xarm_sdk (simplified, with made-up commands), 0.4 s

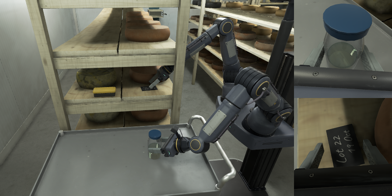R 617 -167 1050, 71 -2 -70, -9 -99 -6, 78. L 645 239 918, 74 -52 -43, -58 -82 0, 68. Camera 752 930 1569, -9 -87 -49, -100 10 0
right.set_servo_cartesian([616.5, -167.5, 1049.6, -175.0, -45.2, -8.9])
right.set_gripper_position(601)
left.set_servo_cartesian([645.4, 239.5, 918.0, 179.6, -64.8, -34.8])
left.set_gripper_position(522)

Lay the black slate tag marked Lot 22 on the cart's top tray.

right.set_servo_cartesian([632.7, -168.3, 1030.5, -175.0, -45.4, -8.9])
left.set_servo_cartesian([645.9, 239.7, 917.0, 180.1, -64.6, -35.2])
left.set_gripper_position(445)
